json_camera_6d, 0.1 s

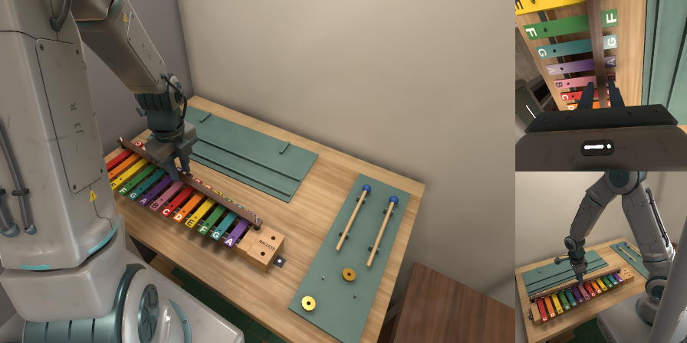R -191 1 721, -1 69 73, 58 -59 56, 26. Camera 1436, 1 -68 -73
{"arm": {"position": [-0.191, 0.001, 0.721], "rotation": [-0.817, -0.424, 0.390, 0.576, -0.592, 0.563], "gripper": 0.026}}

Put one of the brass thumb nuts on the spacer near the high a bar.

{"arm": {"position": [-0.171, -0.002, 0.690], "rotation": [-0.788, -0.453, 0.416, 0.615, -0.571, 0.543], "gripper": 0.037}}
